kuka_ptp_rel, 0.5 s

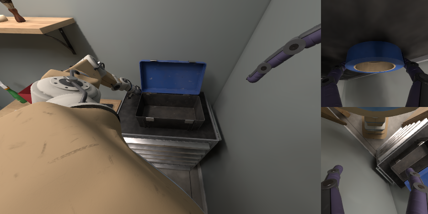R joints 168 -18 -129 67 -43 92 101, 284 7 524, 0 0 -100, 0 100 0, 126, tips 0 -74 146, 0 74 147. L joints 59 72 -125 55 19 21 11, 408 649 20, 67 -8 -74, 11 99 -1, 107, tips 0 62 146, 0 -61 147. Torso joints 711. Camera 65 65 619, 43 50 -75, 76 -65 0

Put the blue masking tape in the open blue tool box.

R: PTP_REL {A1 -0.02, A2 -0.05, A3 -0.03, A4 -0.06, A5 0.02, A6 0.03, A7 0.01}
L: PTP_REL {A1 0.06, A2 0.02, A3 -0.01, A4 -0.02, A5 -0.04, A6 0.06, A7 -0.01}
L: GRIP(88.4)
L: SET_thumb({thumb_x 0.0, thumb_y -13.1, thumb_z 3.0})
L: SET_index({index_x 0.0, index_y 27.4, index_z 0.7})
